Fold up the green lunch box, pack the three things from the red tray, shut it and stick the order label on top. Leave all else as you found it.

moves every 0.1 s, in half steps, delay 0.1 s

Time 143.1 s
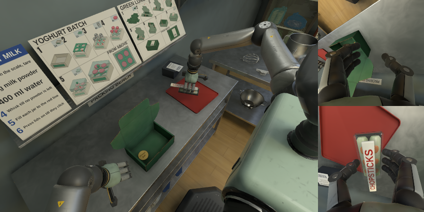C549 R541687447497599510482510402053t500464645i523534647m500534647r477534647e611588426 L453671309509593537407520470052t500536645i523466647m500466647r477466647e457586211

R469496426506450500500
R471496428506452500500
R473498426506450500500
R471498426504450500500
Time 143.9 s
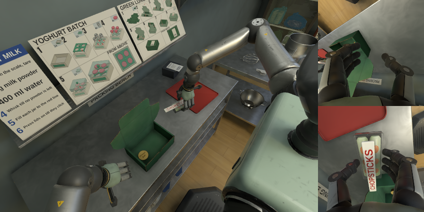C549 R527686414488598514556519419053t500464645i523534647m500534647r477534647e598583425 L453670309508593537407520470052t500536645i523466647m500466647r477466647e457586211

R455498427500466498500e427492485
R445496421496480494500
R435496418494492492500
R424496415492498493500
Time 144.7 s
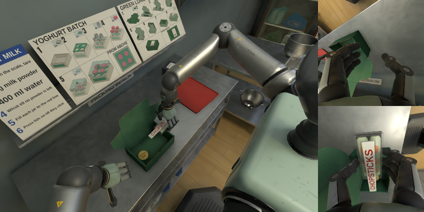C549 R501686381495600506575508434053t500464645i523534647m500534647r477534647e562581412 L452671309509593537407520470052t500536645i523466647m500466647r477466647e457586211

R442510440492500495500e430520446
R466522462
R487518485498500500500
R500508498
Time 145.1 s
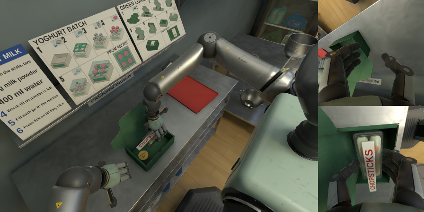C549 R487689367500600501575500434053t500464645i523534647m500534647r477534647e546586400 L452671308509593537407520470052t500536645i523466647m500466647r477466647e457586211

hold
hold
hold
hold
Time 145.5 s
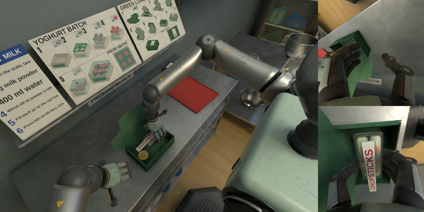C549 R487690367500600500575500434053t500464645i523534647m500534647r477534647e546586400 L453671309509593537407520470052t500536645i523466647m500466647r477466647e457586211

R502498500
R502500502
R504500502
R504498502
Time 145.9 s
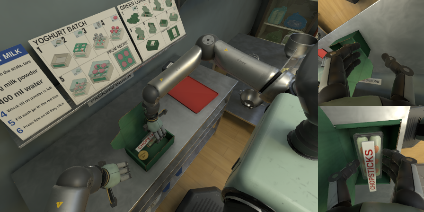C549 R487690367500600500575500434053t500464645i523534647m500534647r477534647e546586400 L452671309509593537407520470052t500536645i523466647m500466647r477466647e457586211

hold
hold
R502528504
R503558508500502500500
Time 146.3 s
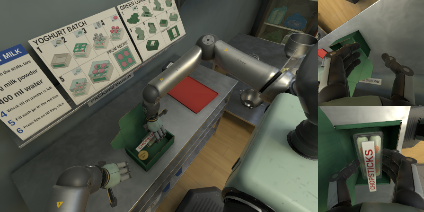C549 R487691367499600500575501434053t500464645i523534647m500534647r477534647e546586400 L452671309509593537407520470052t500536645i523466647m500466647r477466647e457586211

R504568506
R504564502
R504558500
R504550500
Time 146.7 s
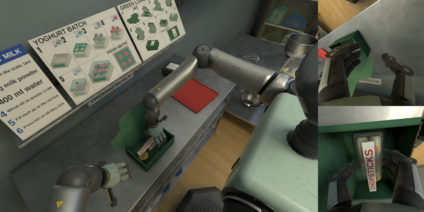C549 R487707368500600500574500433053t500464645i523534647m500534647r477534647e544597399 L452671309509593537407520470052t500536645i523466647m500466647r477466647e457586211

R502534500
R504518500t500510498i500494499m500494499r500494499
R502506500t500503500i500498500m500498500r500498500
R502506500t500499500i500501500m500501500r500501500
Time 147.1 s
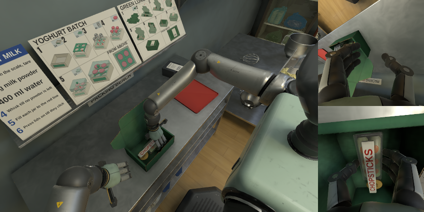C549 R487712368500600500574500433054t500463645i523534647m500534647r477534646e543601399 L453671309509593537407520470052t500536645i523466647m500466647r477466647e457586211

R502504502
Ri500501500m500501500r500501500
R504498500t500499500i500501500m500501500r500501500
R504492500t500497500i500503500m500503500r500503500
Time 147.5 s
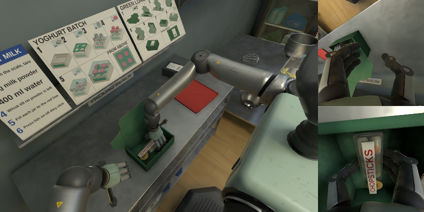C549 R487713368500600500574500433057t500461645i523536647m500536647r477536646e543601399 L452671309509593537407520470052t500536645i523466647m500466647r477466647e457586211

R504476500t500495500i500505500m500505500r500505500
R502458500
R502438500t500498500
R504420500i500501500m500501500r500501500e508446503
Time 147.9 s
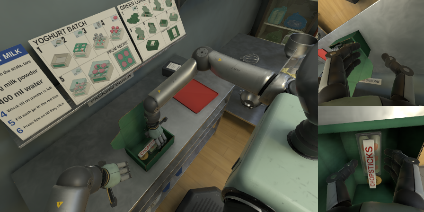C549 R487704368500600500574501433065t500458645i523540647m500540647r477540646e544596400 L452671309509593537407520470052t500536645i523466647m500466647r477466647e457586211

R506412504t500501500
R510412507500500502500t500502500i500498500m500498500r500498500 L502496504500504502500t500498500i500501500m500501500r500501500
R521420517499500508500t500501500i500499500m500499500r500499500 L498488530498524506500t500497500i500502500m500502500r500502500
R530426526497500512500t500504500i500498500m500498500r500498500 L494478559499544508500t500499500m500501500r500501500
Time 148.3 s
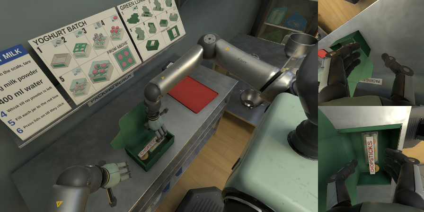C549 R489685370496600500574503433064t500458645i523540647m500540647r477540646e551583404 L452670311510593536404518478050t500535645i523467647m500467647r477467647e455584214

R530434536495500512500t500501500 L494474570499554510500t500498500m500501500r500501500
R527438540495500512500t500504500i500495500m500495500r500495500 L494474568499556512500t500491498i500505499m500505499r500505499
R519438547493498508500t500505500i500492500m500492500r500492500 L492474567499554512500t500499500i500502500m500501500r500501500
R514440555488498507500t500506500i500494500m500494500r500494500 L490474567499554512500t500497500i500504500m500504500r500504500e496460598
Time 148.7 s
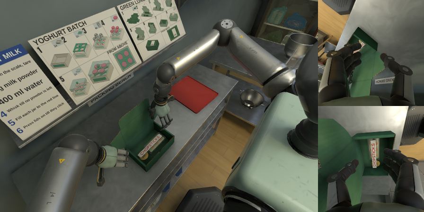C549 R494671379488599496574506433056t500462645i523535647m500535647r477535647e567577413 L449664326516594529402511519043t500530644i523470646m500470646r477470646e451576234

R508444566484500505500t500508500i500495500m500495500r500495500 L490474567501556512500t500497500i500502500m500502500r500502500e504460602
R505448572482500503500t500510500i500494500m500494500r500494500e549486517 L492474569501556512500t500488498i500506499m500506499r500506499
R500456570484500503500t500511500 L492480565499552512500t500499500i500502500m500502500r500502500
R494462567488500505500t500505500i500494500m500494500r500494500 L488484559499546510500t500498501i500504500m500504500r500504500
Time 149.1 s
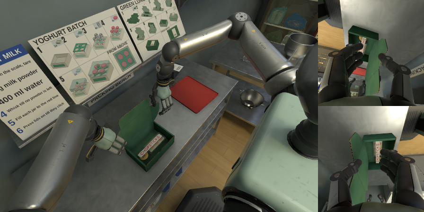C549 R494661392485598485574501433042t500470645i523529647m500529647r477529647e576575417 L447660339518596522415504553034t500525644i523474646m500473646r477473646e452570250

R487482549492500503500t500505500i500495500m500495500r500495500 L483494545500528506500t500498502i500504501m500504501r500504501
R480500531t500505500i500495500m500495500r500495500 L478504531t500497501
R485504513i500495500m500495500r500495500 L485504515t500499500i500501500m500501500r500501500
Rt500502500i500499500m500499500r500499500 Lt500492498i500505499m500504499r500504499
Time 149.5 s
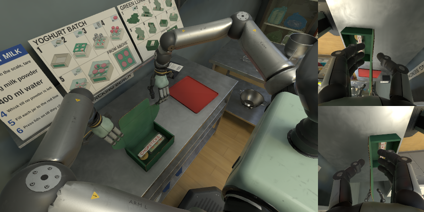C549 R491658403484597480574499433029t500476645i523523647m500523647r477523647e578574418 L443659349518597518426502567029t500524645i523478647m500477647r477477647e454567265

Rt500506498i500497499m500497499r500497499 L502498496500500502500t500499500i500501500m500502500r500502500
Rt500501500i500499500m500499500r500499500
Rt500504499i500497500m500497500r500498500
Rt500508498i500495499m500495499r500496499
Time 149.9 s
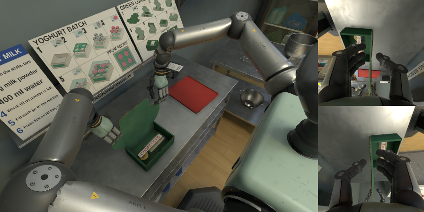C549 R491658402483597480574499433023t500480644i523521646m500521647r477521646e577574418 L443659349518597518426501567025t500522645i523479647m500479647r477479647e455567266

Rt500499500i500499500m500499500r500501500 L502500500
Rt500496501r500500501
Rr500501501
Rt500497501
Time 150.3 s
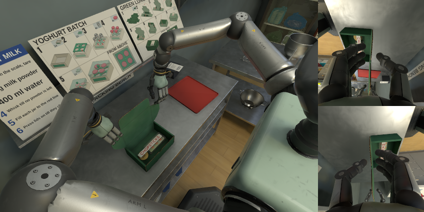C549 R491658402484597480574499433022t500479644i523519646m500519646r477520647e577574418 L443659349518597518426501567026t500522645i523479647m500479647r477479647e455568266

hold
hold
R500534496t500502500i500498500m500498500r500497500 L500532500t500497500i500504500m500503500r500504500
R497564492500498500500i500499500m500499500r500498500 L500562498500498500500i500502500m500501500r500501500
R498560494t500501500 L500558498t500494498i500503499m500503499r500503499
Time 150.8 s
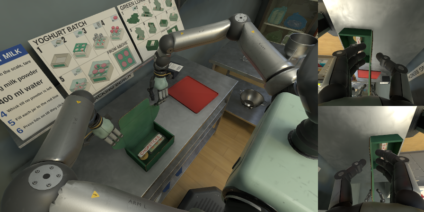C549 R490666402484597480575499434021t500480645i523518646m500518646r477519647e576578418 L443666349518597518426501567023t500521645i523481647m500480647r477481647e453571267

R498536498t500503500i500497500m500496500r500496500 L500536500t500498500i500503500m500503500r500503500
R504516498t500504500i500496500r500495500 L502518498t500496500i500505500m500505500r500505500
R504506498t500504500i500496500m500495500r500495500 L504506496
R504502498t500504500i500496500m500495500r500494500 L504502498t500496500i500505500m500505500r500505500
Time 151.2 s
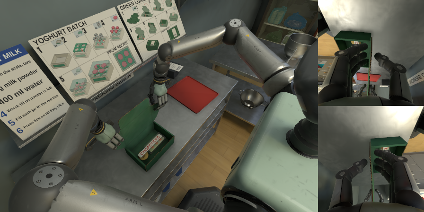C549 R490671402484597480575499434014t500483645i523515646m500515646r477514647e575581419 L442672349518597518425501567015t500517645i523485647m500484646r477485647e452574268

R504502498500504500500t500504500i500496500m500495500r500494500 L502502498500496500500t500496500i500505500m500505500r500505500
R507502492500528500500t500504500i500495500m500495500r500494500 L508500494500474500500t500496500i500505500m500505500r500505500
R513498483500554500500t500504500i500495500m500495500r500494499e521508511 L517498487500446500500t500496500i500505500m500505500r500505500e492506466
R516496475498576498500t500504500i500495500m500495500r500495499e523510511 L529496484498424498500t500496500i500505500m500505500r500505500
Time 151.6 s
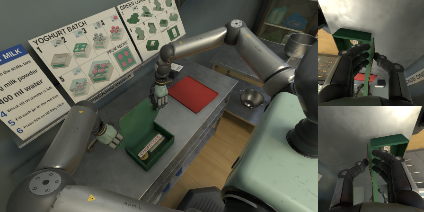C549 R491672401481597483564499423005t500487645i523511646m500509647r477509647e577582420 L443673348515597520417501555006t500513645i523490647m500489647r477490647e452575266

R516496467496592498500t500499500i500495500m500495500r500499499e512514507 L535496486498408494500t500501500i500505500m500505500r500501500
R510498461494602498500t500502499i500500499m500499500r500497499e500516504 L538498494499398492500t500499500i500501500m500502500r500502499
R501498460492604501500t500507497i500499499m500499499r500495498e484512497 L540498501501396492500t500494497i500501499m500501499r500504498
R495500458492602506500t500514495i500498498m500498498r500493497e471510492 L543500507504396494500t500487495i500503498m500502498r500507497
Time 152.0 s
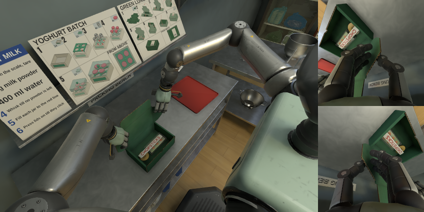C549 R494671394475597496498495400005t500483646i523507646m500505647r477510648e580585421 L450672346502597526401505487005t500516646i523494647m500494647r477489648e450578258

R493502458495598510500t500515494i500497499m500497498r500493497e463508488 L543502509510402495500t500484494i500504498m500503498r500507497
R499506456499588518500i500497499 L545506507518414501500
R505510456506572528500t500510496m500496499r500493498e459504483 L546512499526428506500t500490496m500503499
R517518457510548531500m500495498e465492482 L545520487529452512500i500502499m500504498r500505498
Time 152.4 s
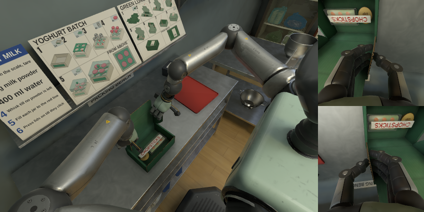C549 R493673386467593514436489424000t500489644i523504645m500505646r477507647e574586419 L458673348483594531432511428000t500511644i523496645m500494645r477492646e449581260

R528526462516522529500r500495498e467498484 L541528475527478516500i500503498
R532534468520506529500i500498499e469516488 L536534472527494522500i500504498r500504499
R528536474520498527500e459518481 L530538474524502525500
R519526485515496515500e465512482 L521528483515504515500
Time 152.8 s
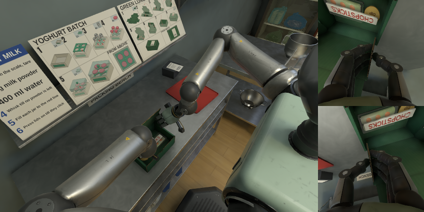C549 R499679378448579531429480432000t500489644i523505645m500505646r477506646e564587415 L466679343463580548441519422000t500510644i523496645m500494645r477492646e448588259

R508512495506498506500e486506493
hold
hold
R502500502500496498500t500506497r500497499 L502504500
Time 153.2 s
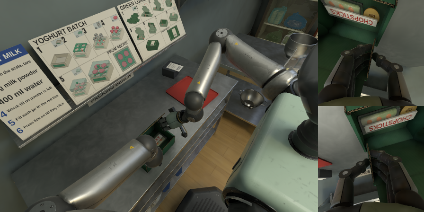C549 R500680378445577533431480431000t500489644i523505645m500505646r477506646e562587413 L467680342461577550440520423000t500510644i523496646m500494645r477492646e447590259

R502500502502494496500t500502499i500499499m500498499r500499499
R504500502504492494500t500499500i500501500m500501500r500500499
R504498502506490494500r500501500
R504496502504490494500i500502500m500501500 L502504500
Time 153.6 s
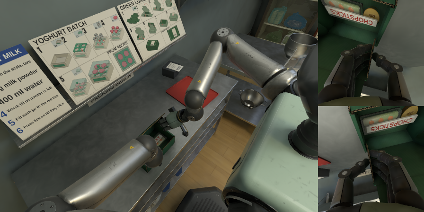C549 R501680378446578532434484427001t500488644i523505645m500506646r477507646e564587414 L467680342461577550440520423000t500510644i523496646m500494645r477492646e447590258

R506496500500490494500t500499500m500501500r500501500
R510490493495492490500t500498500i500503500m500503500r500503500
R517484487489496487500t500494500i500508501m500509500r500508500
R527472478481496485500t500491499i500511501m500511500r500510500 Lt500492497i500505497m500505498r500503499
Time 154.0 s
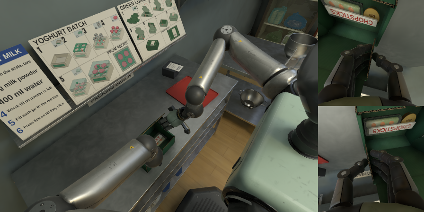C549 R502679377449582527438487423006t500485645i523508645m500508646r477509646e567586416 L467680342461577550440520423000t500510644i523495646m500494645r477492646e447590258

R539462479475494486500t500497500i500504501m500504501r500503501
R553468513475492488500t500497500i500504501m500504501r500503501
R561480548478488493500t500497500i500504500m500504500r500504500e657512544
R542470557476486500500t500494500i500508500m500508500r500508500
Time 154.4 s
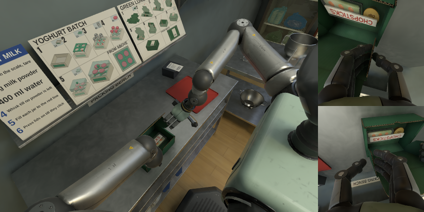C549 R513672379457590508441479422020t500479645i523516646m500517646r477517647e593583424 L467680342461577551440520423000t500510644i523496645m500494645r477492647e447590258

R509450550474488504500t500499500i500503500m500503500r500503500
R480430539472488508500t500497500i500504500m500504500r500504500
R464424526473488510500t500497500i500503500m500503500r500503500
R454430509473488510500t500494500i500506500m500506500r500506500
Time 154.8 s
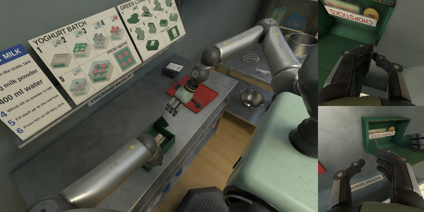C549 R512660387453588488449462423028t500476645i523521646m500521646r477521647e611585426 L467680342461577550440520423000t500510644i523496645m500494645r477492647e447590258

R449444487475488510500t500498500i500503500m500502500r500502500
R443460462475488512500t500496500i500505500m500504500r500504500
R442474442477488512500t500498500i500502500e460506503
R440478432477490512500t500495500i500505500m500506500r500506500e452506501
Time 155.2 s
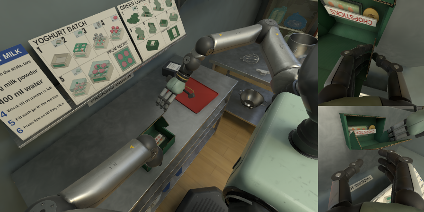C549 R498649380449578465461442428038t500471645i523527646m500527646r477527647e608586426 L467680342461577550440520423000t500510644i523496645m500494645r477491647e447590258

R441482430477490512500t500498500i500502500m500502500r500502500e448512499
R445488427481490509500t500496500i500505500m500504500r500504500
R453496427485492509500t500498500i500502500m500502500r500502500
R465506426490496507500t500495500i500505500m500505500r500505500
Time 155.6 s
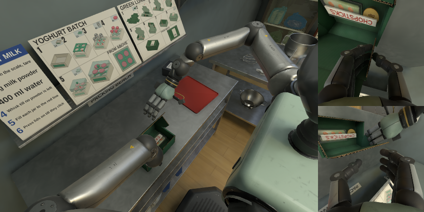C549 R487646366447570451469431435045t500468645i523530646m500530646r477530647e599587426 L467680342461577550440520423000t500510644i523496645m500494645r477491647e447590258

R477514429
R489510455
hold
hold
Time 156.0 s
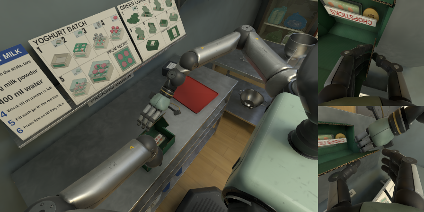C549 R483648354447567449471428436052t500464645i523534646m500534646r477534647e590590425 L467680342461577550440520423000t500510644i523496645m500494645r477491647e447590259

hold
L502502498496504502500t500495498i500503499
L502498496496508502500t500498500i500501500m500502500r500501500
L502498496494510504500t500501500i500499500m500499500r500499500
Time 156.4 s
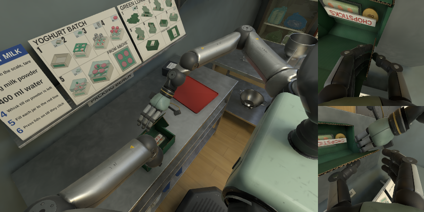C549 R483648354446567448472428436052t500464645i523534646m500534646r477534647e590591425 L467680342461577550438519424000t500510644i523496645m500494645r477491647e447590259

R502498498 L500496494494510504500
L502496494494510502500i500499500m500499500r500499500
L504496494494508498500t500500499i500498500m500499500r500499500
L507490490492506495500t500503500i500496500m500497500r500497500
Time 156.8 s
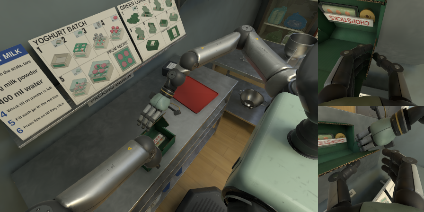C549 R483648354446567448472428436052t500464645i523534646m500534646r477534647e590591425 L467680341464579550432514428002t500512645i523495645m500492646r477489647e447589256

L513484485487506489500t500508500i500491501m500492501r500493500
L530472474485504481500t500509500i500489501m500490500r500492499
Rt500499501 L537460458486504475500t500501500i500496501m500497500r500499499e505464458
L504468440490508475500t500501501i500495501m500497501r500499500
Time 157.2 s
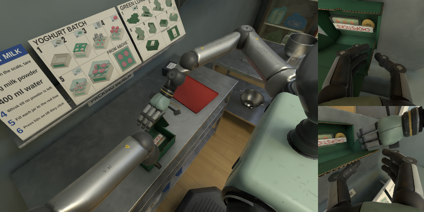C549 R483648354446567448472428437052t500464645i523534646m500534646r477534647e590591425 L473675335477588542431516429017t500519645i523486646m500484646r477483646e448583250

L462482432496512476500t500502501i500495501m500497501r500498501
L439496454502512476500t500506500i500492500m500493500r500494500
R502504496t500499500 L431504484508510475500t500501500i500498500m500498500r500499500
R510530495e500512502 L427512515512510473500t500503500i500497500m500497500r500497500
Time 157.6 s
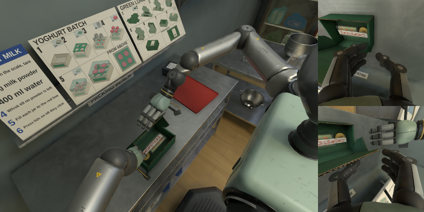C549 R483648354446567449472428436053t500464645i523534646m500534646r477534647e590591425 L462673325498589545430530436024t500521645i523480646m500480646r477480647e451589223

R520562495500502500500t500501500i500499500m500499500r500499500e504526504 L428516535514510473500i500499500
R516582497498504498500t500501500e498544500 L434516540516510473500t500505500i500495500m500495500r500495500e493520512
R508594501494506496500t500502500r500498500e490552499 L443516544516508473500t500501500i500499500m500499500r500499500e490520533
R502596504494508494500t500502499i500499500m500499500 L461516555514508475500t500504500i500496500m500497500r500497500e483518551
